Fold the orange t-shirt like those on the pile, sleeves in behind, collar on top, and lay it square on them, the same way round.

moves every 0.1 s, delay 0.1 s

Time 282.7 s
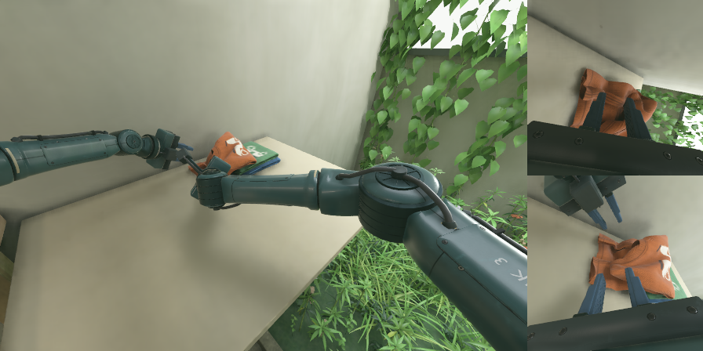C533 R460582377472538588554431547031e542546300 L434583406540553575543417536031e389538296 E508533

R501497485 L489498487
R504496486 L489496487e489495486
R507494488 L490494486
R509492489500500500504 L490492484
R511488489 L490488482
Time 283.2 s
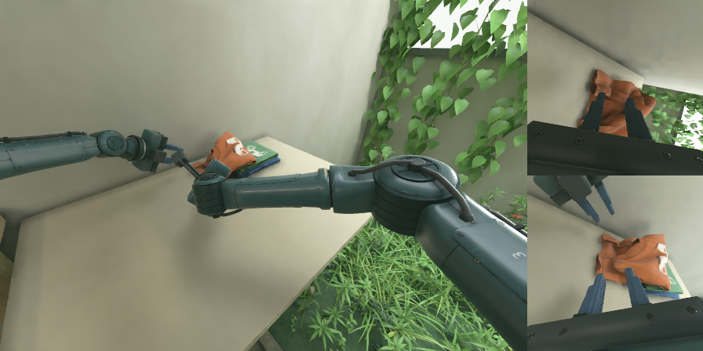C533 R461579369472538588554430547032e546544300 L428581399540553575543417536031e383536289 E508533

R513484489 L491483480
R514481488 L492479478
R514477487499500500503 L492476476
R516474486e520478497 L492473474
R518471486500500500500 L493470473
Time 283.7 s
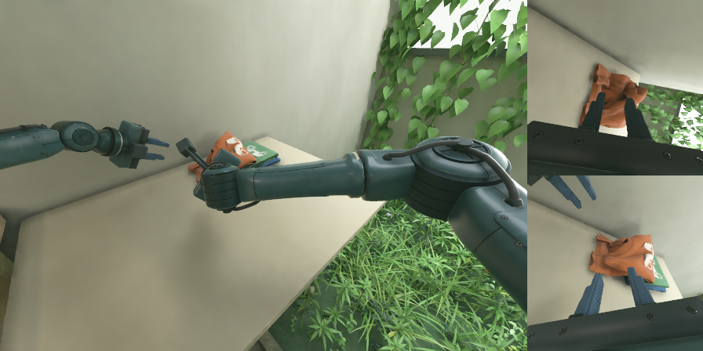C533 R470567362472539588554431548038e558534300 L423569386540553575542417536031e374535275 E508533

R519470486 L493467471
R518471488 L493468473
R512481492 L496481483
L499494494
hold
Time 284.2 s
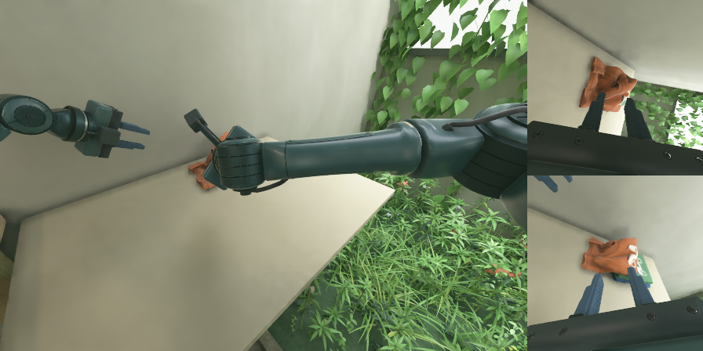C533 R477556356472538588554431548038e566527298 L420557375540553575542417536031e369538265 E508533

hold
L503503508500500500503
L506507516500500500505
L509511520
L509512522
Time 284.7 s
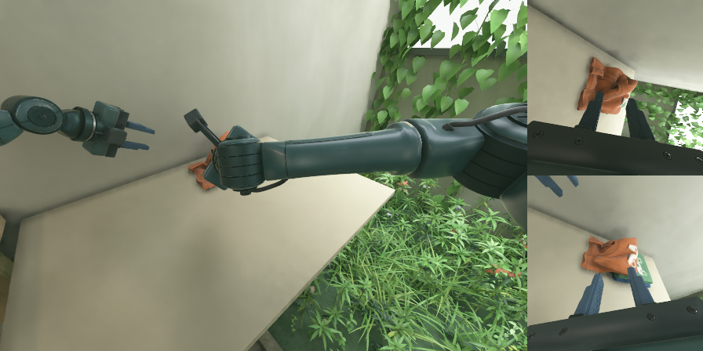C533 R477556356472538588554431548038e566527298 L422559380540553575542417536036e371536268 E508533

L509513524
L510513526500500500503
L510514527
L510514528
L510514527e517497524
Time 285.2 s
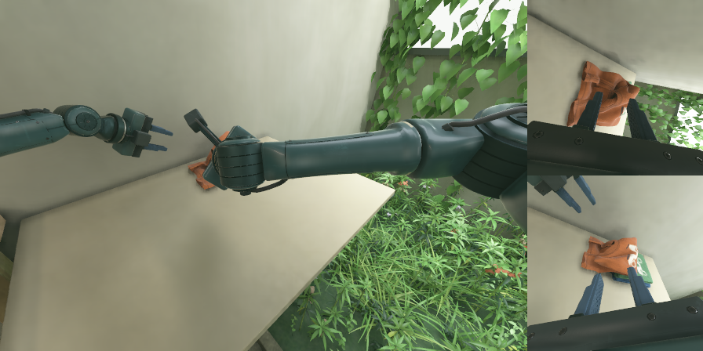C533 R477556356472538588554431547038e566527298 L427566393540554574543417537039e378533281 E508533

L510513526500500500503
R500500500 L510512525
L509513523
L507511521
L506509517
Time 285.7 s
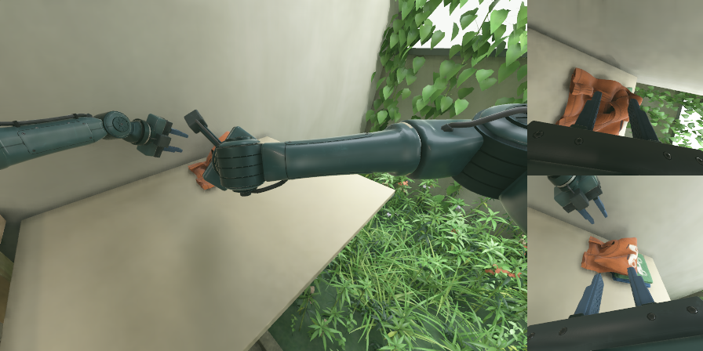C533 R477556356472538588554431548038e566527298 L433573407540554574543417537042e387534294 E508533

L504505510
L501501503501499500503
hold
L500500500500500500500
L500500500
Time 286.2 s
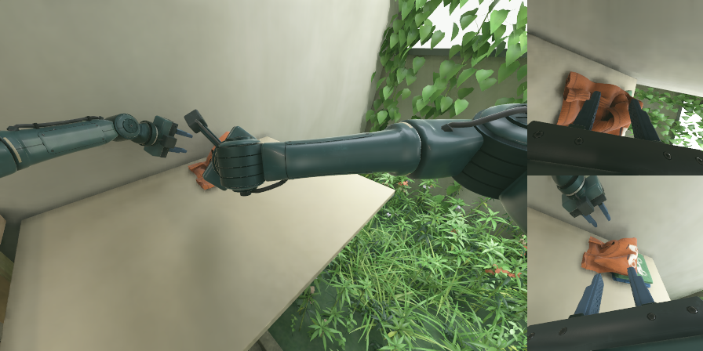C533 R477556356472538588554431548038e566527298 L434575410540553575542417536045e391536298 E508533

hold
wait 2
L501501500498498496497
L503501500497495493500
L504502500496494491500
L504502500495494490500
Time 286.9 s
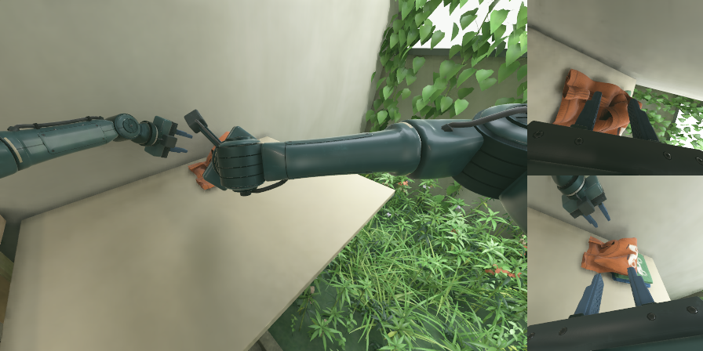C533 R477556356472538588554431548038e566527298 L435575410540553575537416540042e391536298 E508533

L504502499494494489500e502496501
L505502499494493488497
L505501500494492487500
L505503500494492487500
L506503499494492487500
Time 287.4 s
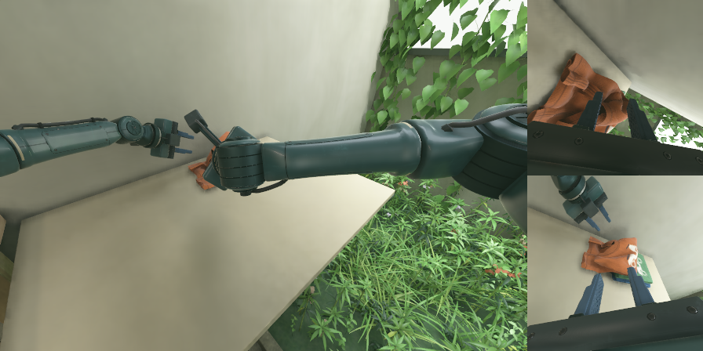C533 R477556356472538588554431547038e566527298 L437576410541552575513416552039e392535298 E508533

L506503499493492486500
L506503499493492486500
L505503500493491486496
L506502499493491485500
L506502499493491485495e503495502
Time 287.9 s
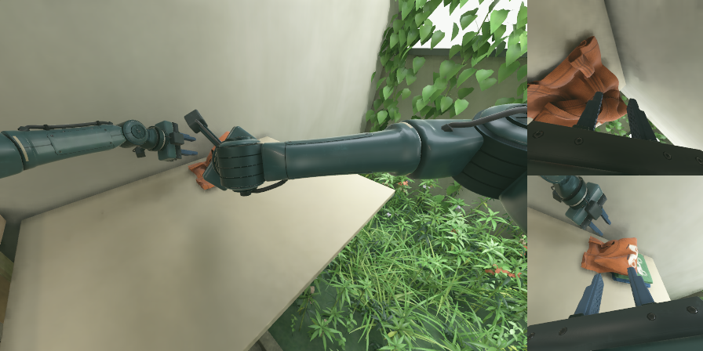C533 R477556356472538588554431548038e566527298 L440578410543551575482424562039e393535299 E508533

L505503500493491485500e503495501
L506502500493491485500
L506503499493491485500
L506502499493491485497
L505503499493492486500
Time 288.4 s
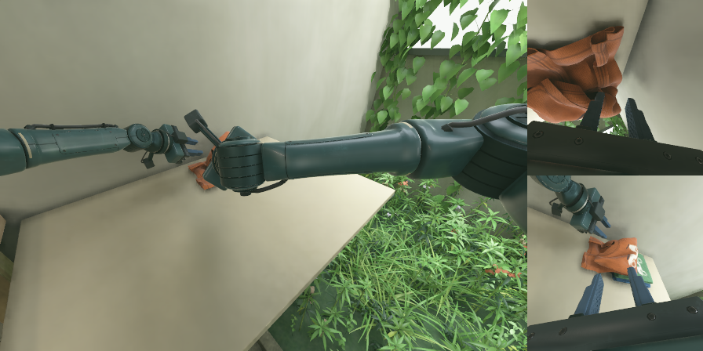C533 R477556356472538588554431548038e566527298 L443579409544549576452442565034e394533300 E508533

L505503500493492486500e501502501
L505503499493492487500e501501501
L505502499494492487500
L505502500494492487500
L505502500494493488496
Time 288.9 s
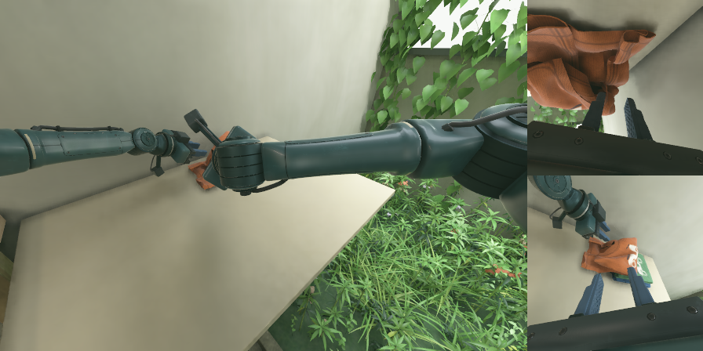C533 R477556356472538588554431548038e566527298 L446580409544547577429465562031e395532300 E508533

L504502500495493489500
L504502499495494490500
L504502499495495491500
L503501500496495492500
L502501500498497495500
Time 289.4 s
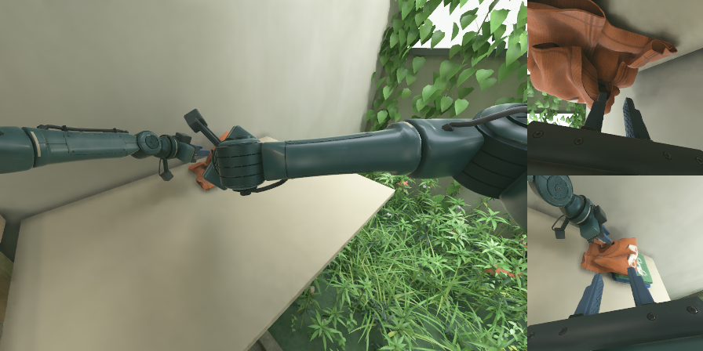C533 R477556356472538588554431547038e566527298 L448582409544546577417487555027e397530301 E508533

hold
hold
L500500500500500500500
L500500501
L502503504
L505506508
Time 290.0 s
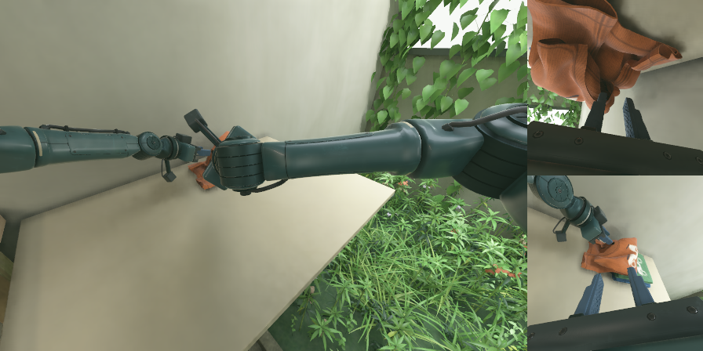C533 R477556356472538588554431548038e566527298 L449582409544546578415492552027e397530301 E508533

L505507510
L505506510
L506504510
L507503511500500500497
L506502511
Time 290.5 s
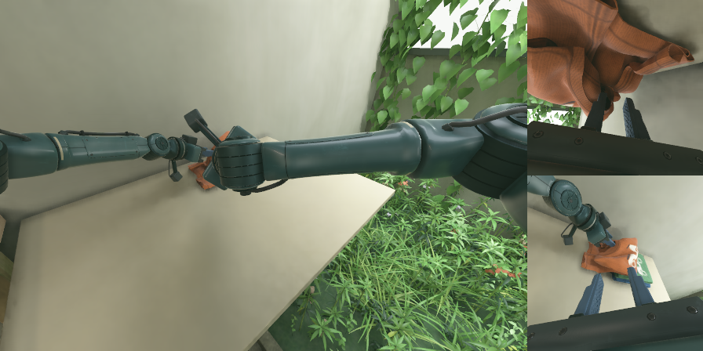C533 R477556356472538588554431548038e566527298 L452585414544546577415492553027e401535305 E508533

L506503510
L504502508
L503501505
L501500502
hold
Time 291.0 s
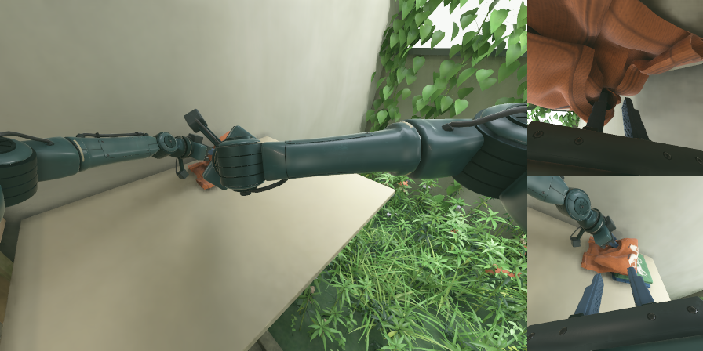C533 R477556356472538588554431548038e566527298 L454586418544546577415492553024e405539308 E508533

hold
L501500500500500500492
hold
hold
hold
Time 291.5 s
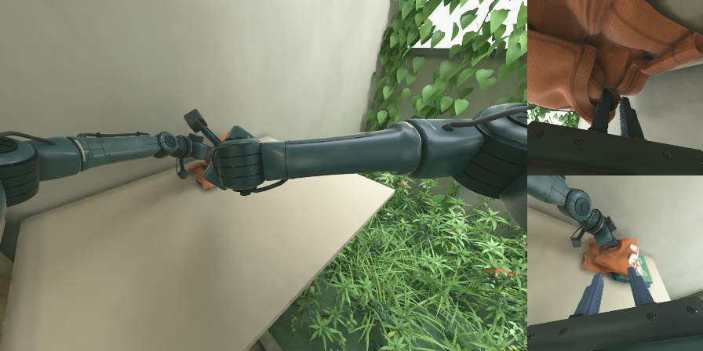C533 R477556356472538588554431548038e566527298 L455586419544546577415492553016e406539308 E508533

L500500500500500500493
hold
hold
hold
L500500500500500500495
hold
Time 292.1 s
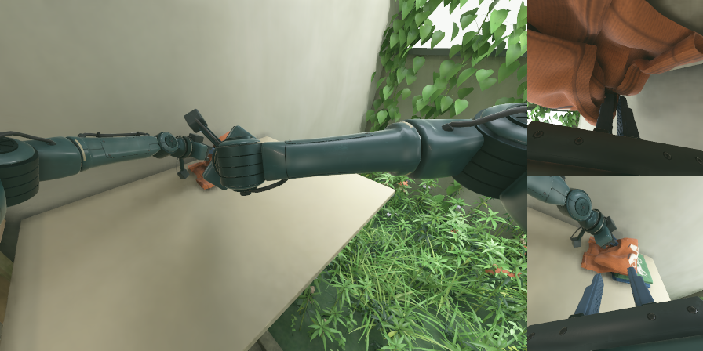C533 R477556356472538588554431548038e566527298 L455586419544546577415492553008e406539308 E508533

hold
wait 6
L499496499503503506500
L498493499507506511500
L497491499508507513500
L497492499507507514500
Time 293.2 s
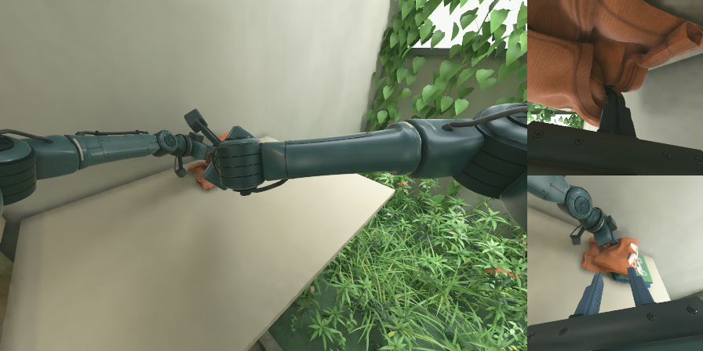C533 R477556356472538588554431547038e566527298 L454584418544545578420480556002e405538308 E508533

L498492499507507514500
L498492499508507514500
L497493498508507513500
L497493498508507513500
L498493499507507514500
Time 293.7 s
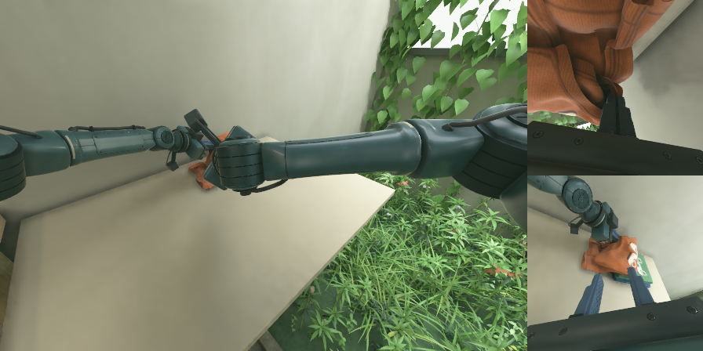C533 R477556356472538588554431548038e566527298 L453580418542545579436453561002e403536306 E508533

L498493499507507514500
L497493499508507513500
L497494499508507513500
L498496499507507514500
L498496499507507514500
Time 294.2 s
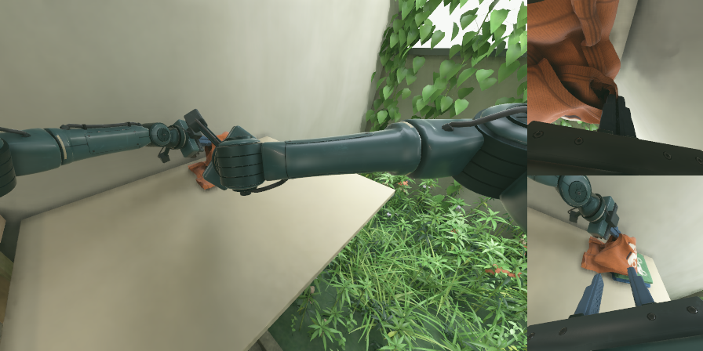C533 R477556356472538588554431548038e566527298 L451577417542544579457433560002e401536305 E508533

L497496498508507514500
L497497498508507513500
L498497499507507513500
L498499499506507514500
L497498498507506514500
